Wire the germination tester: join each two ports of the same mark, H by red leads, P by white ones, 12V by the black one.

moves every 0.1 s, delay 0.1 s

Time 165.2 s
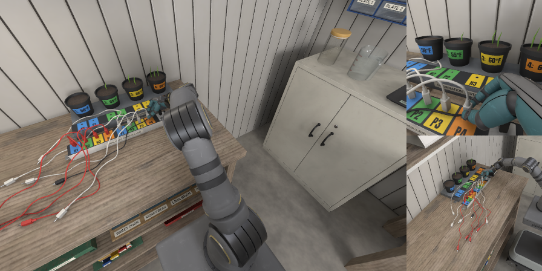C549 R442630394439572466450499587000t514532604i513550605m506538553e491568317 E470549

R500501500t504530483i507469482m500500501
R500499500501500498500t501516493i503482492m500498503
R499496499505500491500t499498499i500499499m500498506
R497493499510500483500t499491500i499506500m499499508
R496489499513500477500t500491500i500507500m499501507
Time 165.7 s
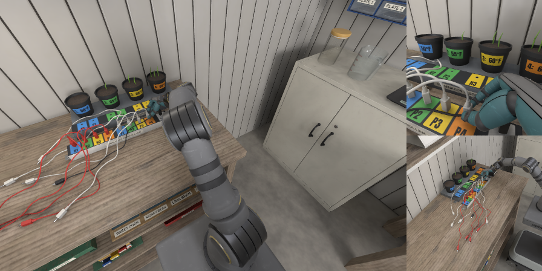C549 R442630394443575468450499587001t513530604i513551605m506536557e491567316 E470549

R496486499515500474500t500491501m500501504e485490473
R496485499516500473500t500496501i500502501e483492472
R496485499515500474500t500500501m500500501
R497488500512500481500i500499500
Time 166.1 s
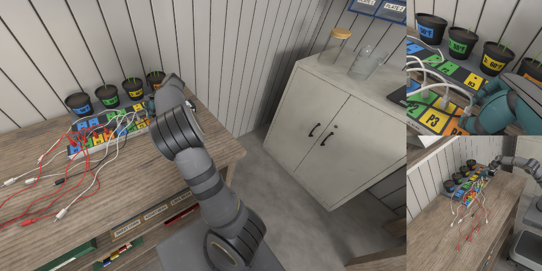C549 R442627394467592481450500587013t513521605i513557606m505536562e487564308 E470549

R498492500507500489500
hold
hold
hold
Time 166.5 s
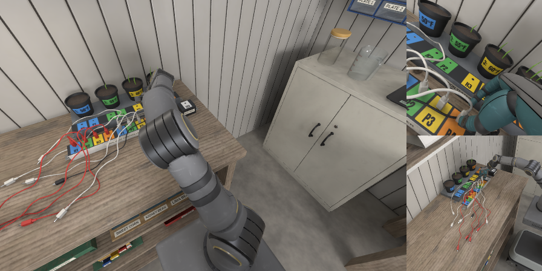C549 R441624394479597488450500587011t513523605i513556605m505536562e484563304 E470549

hold
R501501500t500504499i500498500
R501502500t500507499i500495500
hold
Ri500495500
R500501501t500503500i500495500
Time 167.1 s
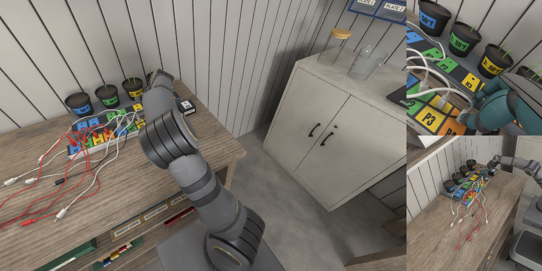C549 R441625394479597488450500586004t513528604i513552605m505536562e484563304 E470549

R500502501t500503500i500495500
R500503500i501495500
R501504500t500498500i501494500
Rt500501499i501497499
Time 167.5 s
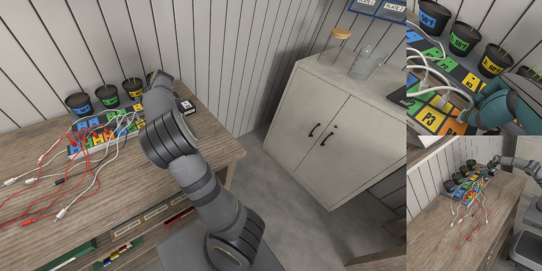C549 R441625394479597488450500587000t513530604i513547606m505536562e484563304 E470549

Rt500506498i501494497m500500498
Rt501509497m500500497
Rt500508498
Rm500500497
